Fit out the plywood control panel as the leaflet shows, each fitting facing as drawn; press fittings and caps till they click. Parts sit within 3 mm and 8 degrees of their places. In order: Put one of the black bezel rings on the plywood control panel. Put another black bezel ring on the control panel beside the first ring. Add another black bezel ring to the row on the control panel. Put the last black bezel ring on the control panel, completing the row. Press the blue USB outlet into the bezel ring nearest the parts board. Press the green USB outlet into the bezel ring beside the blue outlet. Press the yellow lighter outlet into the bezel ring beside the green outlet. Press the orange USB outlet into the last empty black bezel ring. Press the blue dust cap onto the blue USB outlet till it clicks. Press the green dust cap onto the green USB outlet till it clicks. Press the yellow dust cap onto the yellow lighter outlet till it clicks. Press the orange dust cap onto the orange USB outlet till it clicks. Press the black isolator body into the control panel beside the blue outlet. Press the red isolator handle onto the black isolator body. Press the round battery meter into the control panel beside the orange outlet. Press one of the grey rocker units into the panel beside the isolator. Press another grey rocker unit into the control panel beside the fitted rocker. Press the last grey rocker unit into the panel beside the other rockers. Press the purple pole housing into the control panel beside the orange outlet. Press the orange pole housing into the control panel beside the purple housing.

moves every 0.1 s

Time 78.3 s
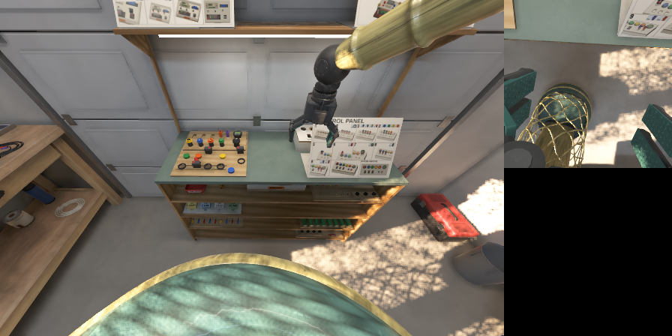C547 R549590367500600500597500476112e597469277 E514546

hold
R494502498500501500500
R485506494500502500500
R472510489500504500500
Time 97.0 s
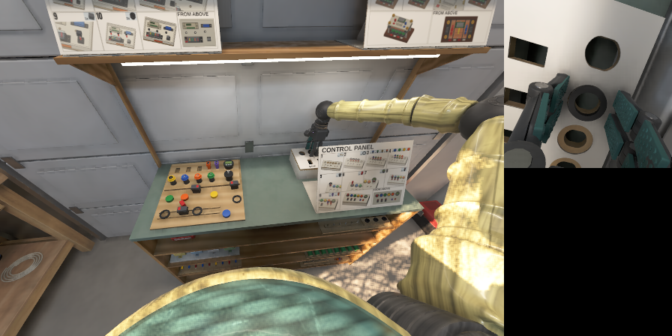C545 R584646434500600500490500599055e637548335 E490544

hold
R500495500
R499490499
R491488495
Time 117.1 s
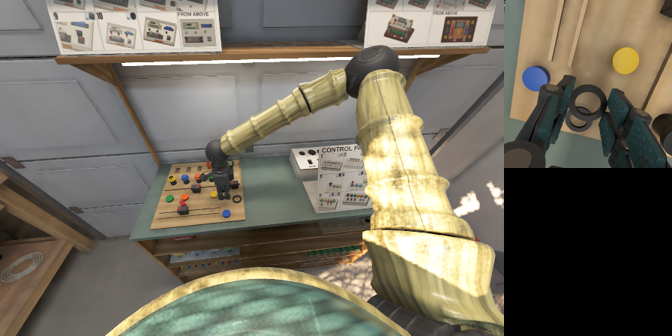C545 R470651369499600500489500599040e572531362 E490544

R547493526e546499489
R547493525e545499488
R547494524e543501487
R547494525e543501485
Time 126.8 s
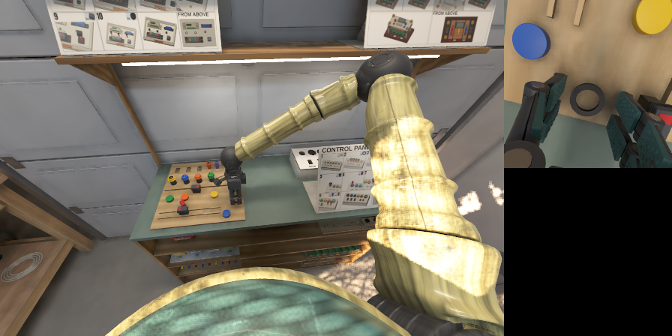C545 R480660369500600501489500599060e578533362 E490544

R501504500
R503509500e503508502
R502509500
R501506500
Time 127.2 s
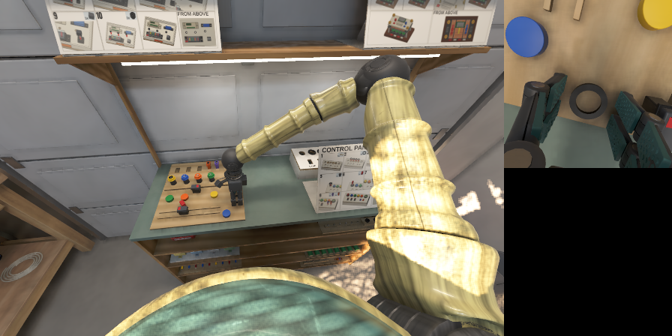C545 R480663368500600500489500599060e578536363 E490544

R500503500
hold
hold
R500499500499500500472
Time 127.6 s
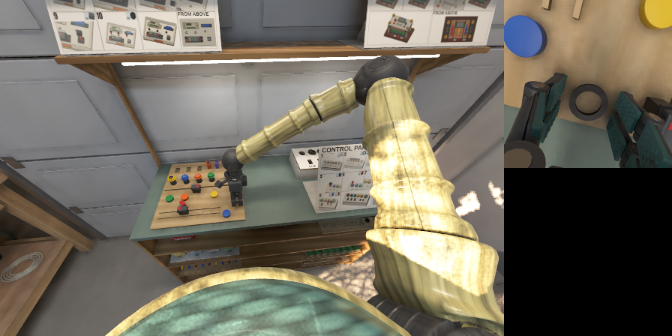C545 R481664369500600500489500599060e578536363 E490544

hold
hold
hold
hold
R499495500
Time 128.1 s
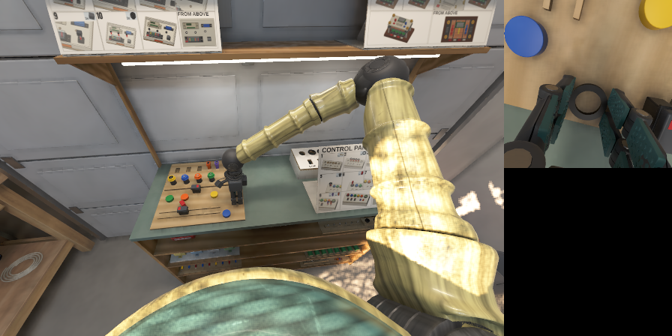C545 R481663369500600500489500599041e578536363 E490544

R500490500
R505484503
R512481508
R524480516e531492489
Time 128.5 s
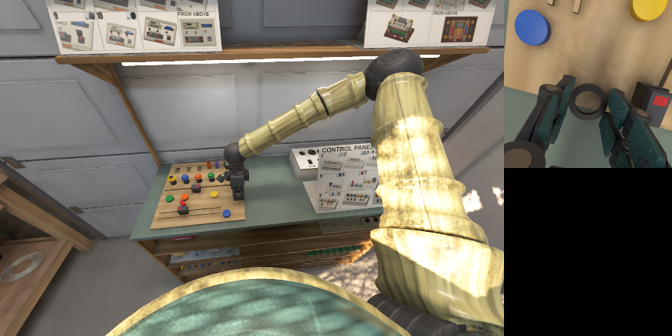C545 R484656371500600500489500599041e582532361 E490544

R536480524e541496486
R543483528e545498484
R545486528e542499483
R544488529501500500500e540499482
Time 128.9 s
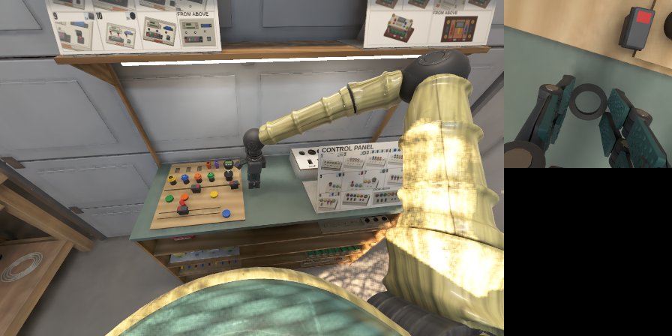C545 R503649383499600499489500599041e600531354 E490544

R545490529e537502483
R546491528e535504483
R547492528e534505482
R547493527e532506482
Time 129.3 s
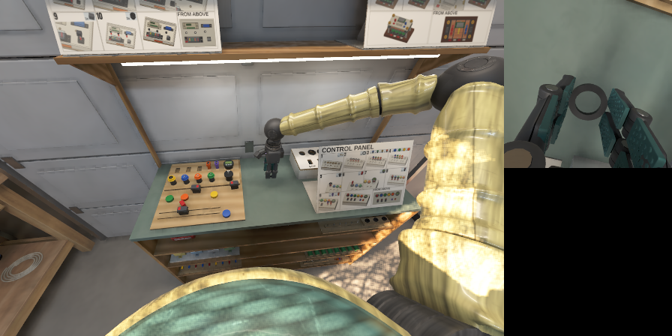C545 R523646395499600500489500599041e616533346 E490544

R547493527e529507483
R548494527e526507484
R548494527e525507484
R548495526e524508484
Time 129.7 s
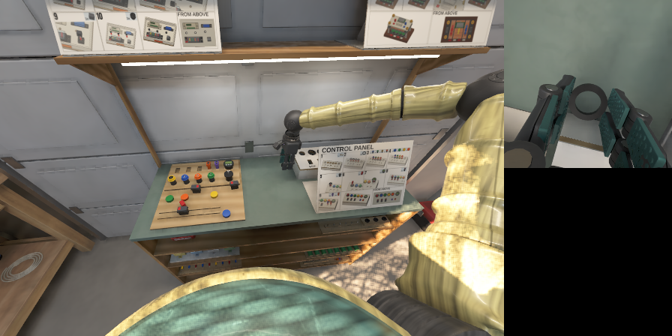C545 R542644405499600500489500599041e629537338 E490544

R549496524e522509485
R549496524e520507485
R549496524e517507487
R549497523e516509488
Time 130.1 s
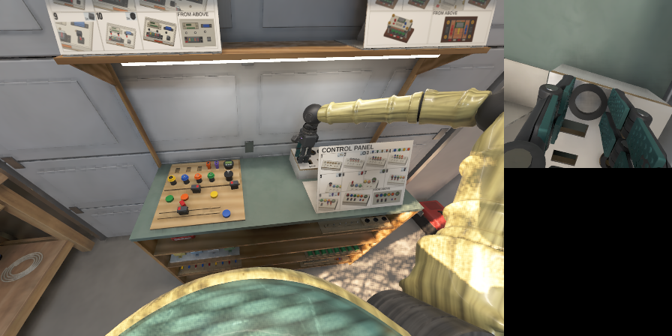C545 R566642416499600499489500599041e638540332 E490544

R549497523e515510489
R550498522
R550498521
R550499521
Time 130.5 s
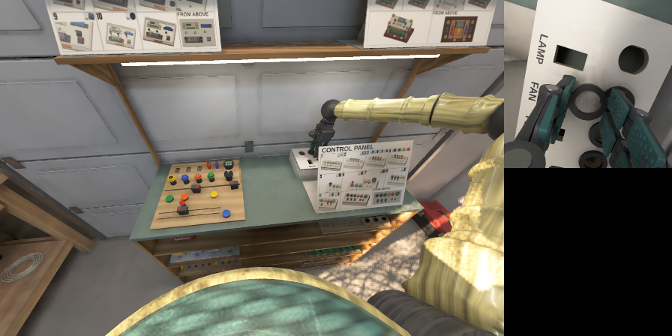C545 R588641426499600499489501599041e644544327 E490544

R550499521e509509493
R550500519e508511495
R551501518e506510497
R549502518e504509498
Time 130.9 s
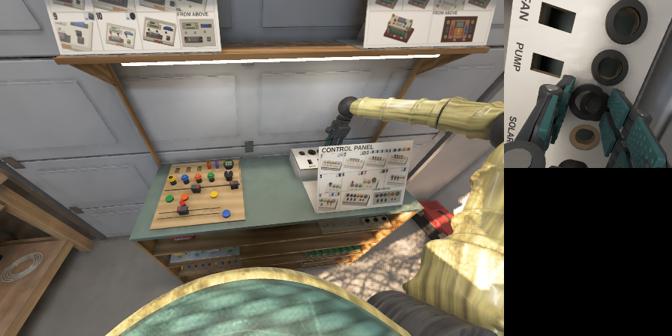C545 R611642434499600499489501599041e647548325 E490544

R544504516
R532506511
R520506507
R509503503
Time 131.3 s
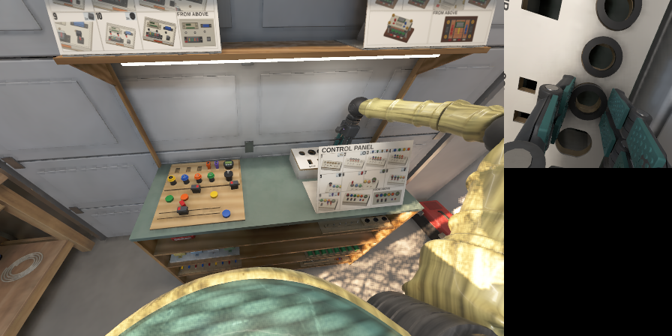C545 R623644438500600499489501599041e647551326 E490544

hold
hold
hold
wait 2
R498499499
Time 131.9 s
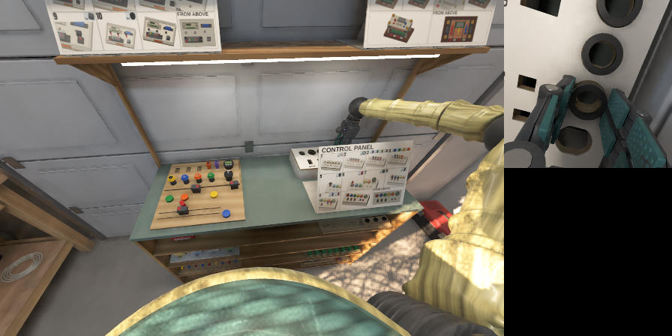C545 R624644438500600499489501599041e647551326 E490544

hold
hold
hold
R499500500
R499502500
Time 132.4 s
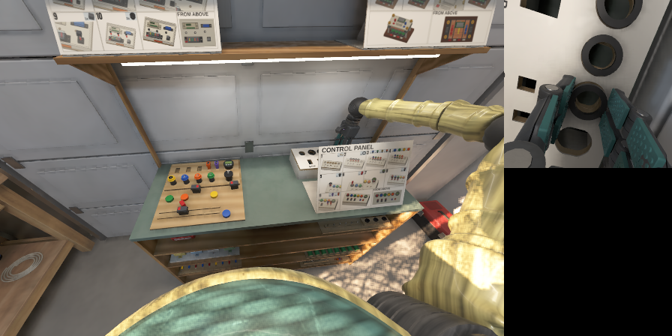C545 R624644438500600499489501599041e647551326 E490544

R499503499
R499504499501500500500
R499505500
R500505500
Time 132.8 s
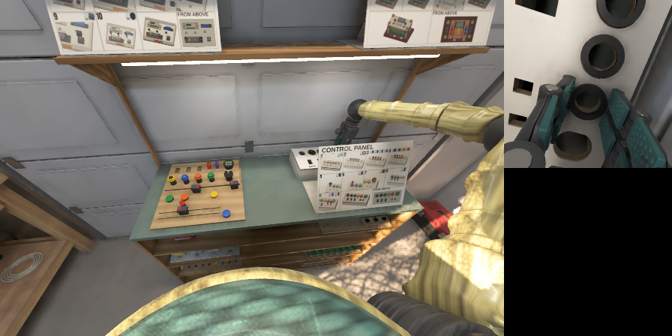C545 R624646438500600500489500599041e647552326 E490544

R499499500
hold
hold
hold
hold
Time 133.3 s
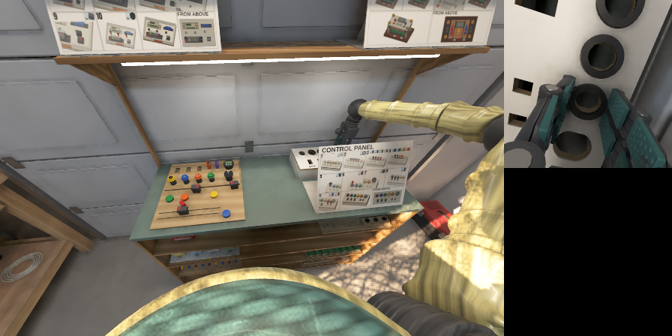C545 R624646438500600500489500599041e647552326 E490544

hold
R500499499500500500514
hold
hold
hold
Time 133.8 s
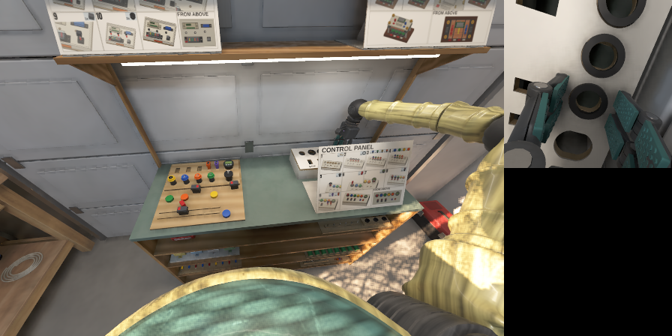C545 R624646438500600500489500599055e647552326 E490544

R499499500
R499495500
R498491499
R491489497
R480490495
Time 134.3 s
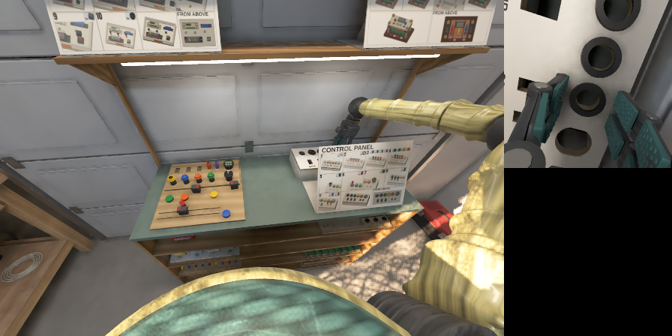C545 R623644438500600500489500599055e647550325 E490544

R465491492
R453493490e494492504
R447495488e492493507
R445496487499500500488e489491509
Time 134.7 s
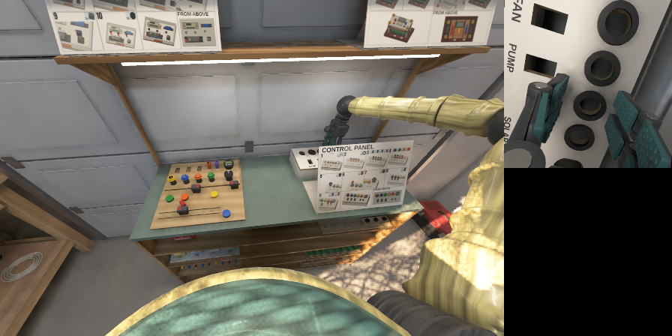C545 R604641434500600500489500599055e645546327 E490544

R445497487e487490510
R444497488e485491512
R444498488e484490512
R444498487e482491514
